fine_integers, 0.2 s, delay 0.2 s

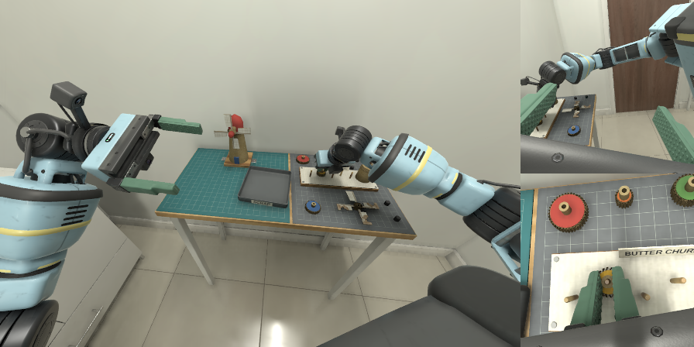R 625 -397 44, 52 -13 -84, -23 -97 0, 13. L 473 27 297, -40 -91 -7, -86 40 -31, 110. Head -17 41. Camera 213 -25 462, 72 -22 -66, -29 -96 0
62472,-39739,4387,29344,-3446,8502,1318,47276,2731,29667,7180,-16134,11094,11000,-2991,7210

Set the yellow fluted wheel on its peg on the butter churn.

62469,-39743,4298,29330,-3444,8533,2314,47268,2733,29668,7179,-16134,11095,11000,-3011,7209
